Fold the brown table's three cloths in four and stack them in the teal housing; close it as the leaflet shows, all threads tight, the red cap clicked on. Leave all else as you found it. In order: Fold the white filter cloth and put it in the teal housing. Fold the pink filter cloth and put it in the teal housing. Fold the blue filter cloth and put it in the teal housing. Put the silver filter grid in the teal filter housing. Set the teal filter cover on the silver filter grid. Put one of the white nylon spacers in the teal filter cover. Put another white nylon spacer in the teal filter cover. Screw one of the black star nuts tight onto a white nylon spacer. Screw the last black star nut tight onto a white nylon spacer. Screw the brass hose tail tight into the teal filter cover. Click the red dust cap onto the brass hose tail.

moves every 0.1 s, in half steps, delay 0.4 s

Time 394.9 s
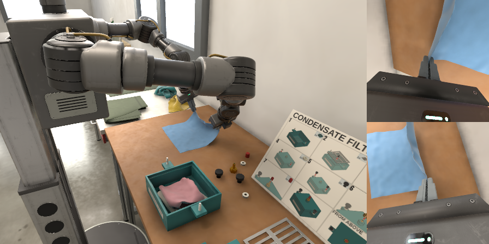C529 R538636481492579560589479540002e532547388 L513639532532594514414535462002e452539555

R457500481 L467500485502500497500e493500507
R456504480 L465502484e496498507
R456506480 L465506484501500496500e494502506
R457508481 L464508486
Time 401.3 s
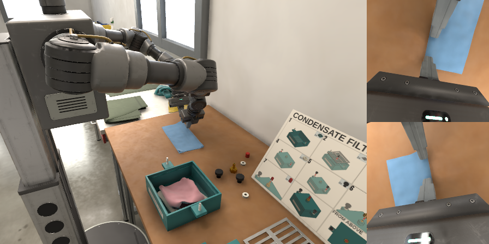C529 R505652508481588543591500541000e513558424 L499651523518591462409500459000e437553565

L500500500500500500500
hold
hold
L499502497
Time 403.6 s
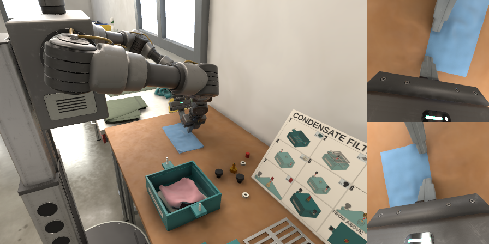C529 R507655503481588544591499541000e515560421 L499656522518591461409501460000e438556563

R515504467
R515504467
R515504467
R515504467
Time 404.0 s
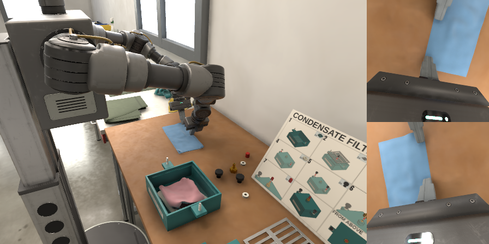C529 R509655497481588544591499540000e519559415 L499656522518590461409501460000e438556563

R515504467
R515504467
R515504467
R515504467
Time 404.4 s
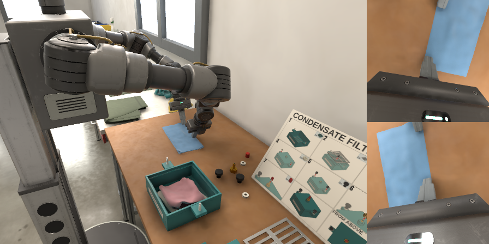C529 R512655491481588544591499541000e522559410 L499656522518590461409501460000e438556563

R516504465
R516504465
R515504467
R514504468
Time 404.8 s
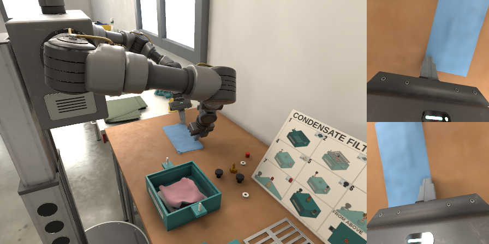C529 R514655485481588544591499540000e525558404 L499656522518590461409501460000e438556563

R515504467
R515504467
R515504467
R512504474
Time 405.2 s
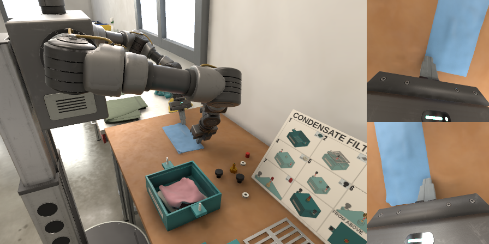C529 R517655478481588544591499541000e527557398 L499656522518590461409501460000e438556563

R508504484
hold
hold
hold
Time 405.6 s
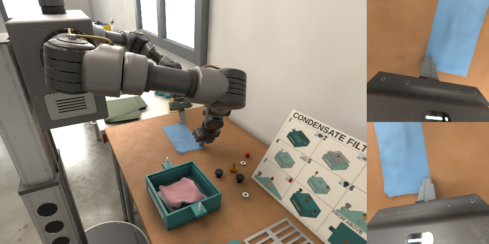C529 R520655472481588544591499541000e530556392 L499656522518590461409501460000e439556563

R502492497498500499510
R502484494497502501509
R499478497496510502500
R495480497493518503508
R494486498492526504500
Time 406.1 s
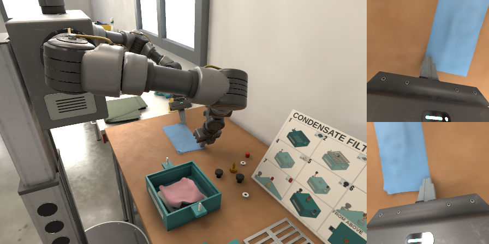C529 R520655471481588544591500541000e530556391 L499656522518590461409501460000e439556563

R494494498489534505505
R494498498488538507500
R492498497488538507503
R492500497488538507500
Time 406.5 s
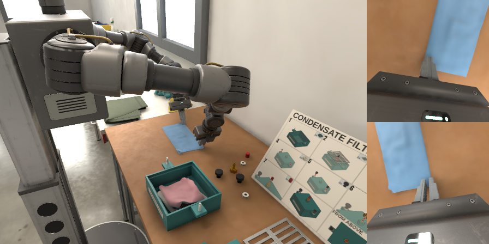C529 R520652470483589542594501535008e531553390 L499656522518590461409500460000e438556563

R491500499488538507503
R489500498487538508500
R489498498488538507503
R491500496488536507500
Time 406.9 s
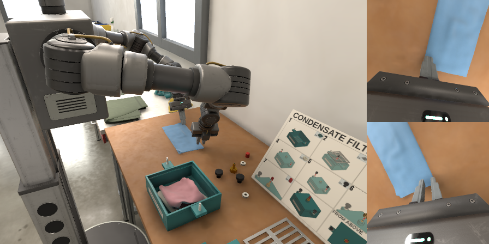C529 R518650470489591539599507511016e531553390 L499656522518590461409500460000e438556563

R491500496488536507503
R491500496488538507500
R492498497487538506503
R489498498487538506500
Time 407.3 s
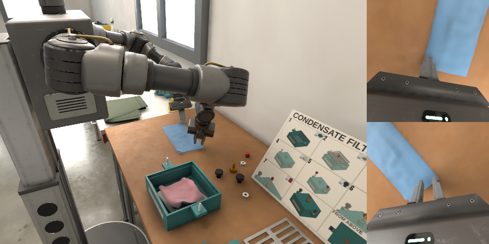C529 R516650469495594534598512483022e530554392 L499656522518590461409501460000e438556563

R489500498488538507503
R489500495488538507500
R491500496488536507503
R491498496487538508500
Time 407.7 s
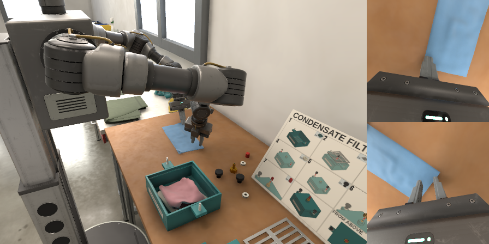C529 R514650468498596527590513458028e529555396 L499656522518590461409501460000e438556563

R488498497487538508503
R488498497487538506500e490498527
R491500496487536506500e490498527
R491498496489534505500
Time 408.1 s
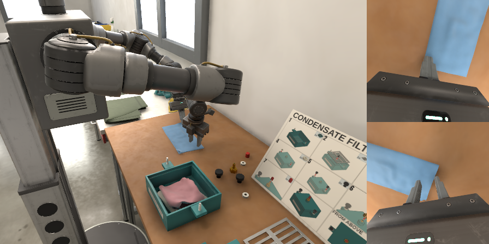C529 R512649467500598520575513435034e527556400 L499656522518590461409501460000e438556563

R491500496491530506504
R492500497492524504500
R496500499493518503500
R497500501
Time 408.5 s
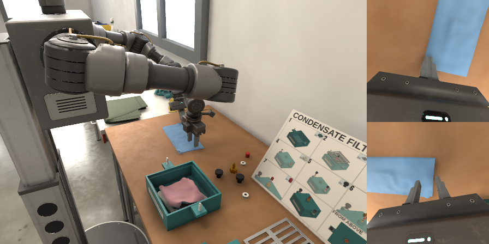C529 R510649466500599511555510417037e525556405 L499656522518590461409501460000e439556563

hold
hold
hold
hold
